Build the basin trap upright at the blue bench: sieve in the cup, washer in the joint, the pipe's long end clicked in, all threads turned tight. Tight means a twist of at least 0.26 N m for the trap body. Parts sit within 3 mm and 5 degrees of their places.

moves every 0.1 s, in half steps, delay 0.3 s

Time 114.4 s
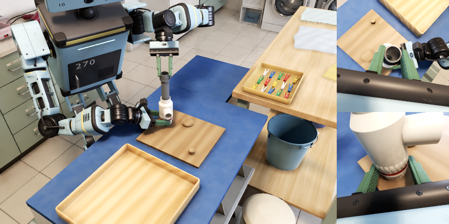C538 R494695492586537534537500407057e373695483 L492642491499577436400502504031e539618586

L500576500e502532505
L502564501e500524504
L502546501e499520502
L500532500501500498500e499512497
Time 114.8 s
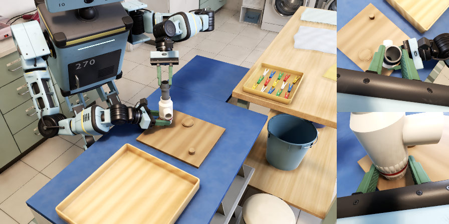C538 R494695492586538534537500407057e373695483 L491654491498577436400502504031e540624586

L500524500503500499500
L500532500
L501538498506500501500
L503540499
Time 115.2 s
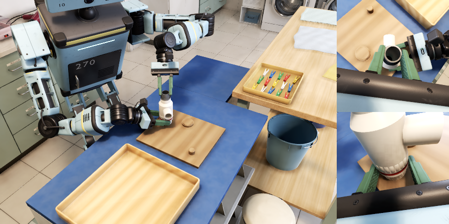C538 R494695492586537534536500407057e373695483 L491663491499576435400502504031e540628587

hold
hold
L503528499
L503516499507498499500
